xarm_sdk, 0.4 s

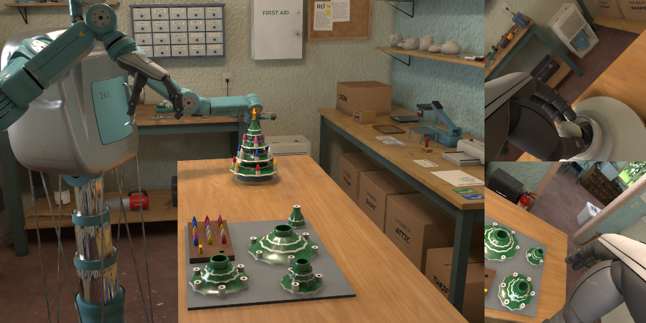R 429 -371 413, 0 0 -100, 100 0 0, 96, tips 15 -12 123, 21 106 124, 4 106 125. L 411 650 78, 0 -1 -100, 30 -95 1, 22, tips 15 -28 124, 23 -65 125, 7 -65 125. Base. Camera 921 -1424 619, -25 93 -28, 97 26 -2
right.set_servo_cartesian([429.1, -371.0, 412.8, 180.0, 0.1, 90.1])
right.set_gripper_position(850)
right.move_thumb(15.0, -12.0, 123.1)
right.move_index(21.2, 105.6, 124.3)
right.move_middle(4.0, 106.3, 125.3)
left.set_servo_cartesian([411.5, 649.7, 77.9, 179.5, 0.2, 17.4])
left.set_gripper_position(194)
left.move_thumb(15.0, -28.0, 124.0)
left.move_index(23.4, -64.7, 125.1)
left.move_middle(6.6, -65.1, 124.9)
base.move(0.0, 0.0, 0.0)

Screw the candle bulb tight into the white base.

right.set_servo_cartesian([428.8, -370.8, 413.0, 180.0, 0.0, 90.0])
left.set_servo_cartesian([411.2, 649.2, 78.4, 179.5, 0.2, 24.4])
left.set_gripper_position(134)
left.move_thumb(15.6, -34.4, 122.2)
left.move_index(23.4, -62.2, 124.0)
left.move_middle(6.4, -62.2, 123.9)
base.move(0.1, -0.2, 0.0)
